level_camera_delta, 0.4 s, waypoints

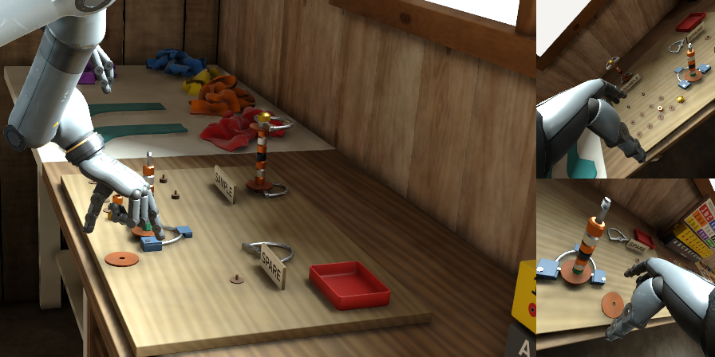R -200 557 1357, -1 100 0, 99 1 -17, 71, tips 16 -13 122, 29 105 124, 6 44 77, -13 40 67. L -341 389 1656, -1 100 0, -97 -1 -23, 96, tips 17 13 122, 29 -106 123, 6 -107 125, -18 -107 121. Base. Camera 630, 2 32 95, 100 -7 0

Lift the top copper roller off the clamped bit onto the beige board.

R507483514508489503473t501520502i499485501m500500498r500499500 L500500500
